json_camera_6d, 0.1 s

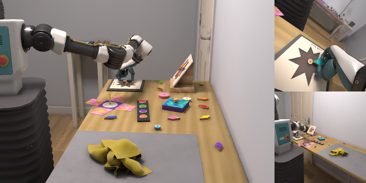R -72 -55 1836, -4 96 28, -99 -7 10, 13, tips 17 25 106, 18 61 108, 6 44 66, -10 42 59, -21 41 54. Base. Camera 568, -1 -94 -33
{"arm": {"position": [-0.072, -0.055, 1.836], "rotation": [-0.112, 0.270, -0.956, -0.993, -0.072, 0.096], "gripper": 0.013, "thumb": [0.017, 0.025, 0.106], "index": [0.018, 0.061, 0.108], "middle": [0.006, 0.044, 0.066], "ring": [-0.010, 0.042, 0.059], "little": [-0.021, 0.041, 0.054]}, "base": [0.000, 0.000, 0.000]}

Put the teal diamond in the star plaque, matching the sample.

{"arm": {"position": [-0.072, -0.052, 1.837], "rotation": [-0.112, 0.286, -0.952, -0.993, -0.066, 0.097], "gripper": 0.011, "thumb": [0.016, 0.026, 0.106], "index": [0.018, 0.059, 0.106], "middle": [0.006, 0.044, 0.066], "ring": [-0.010, 0.042, 0.058], "little": [-0.021, 0.041, 0.054]}, "base": [0.000, 0.000, 0.000]}
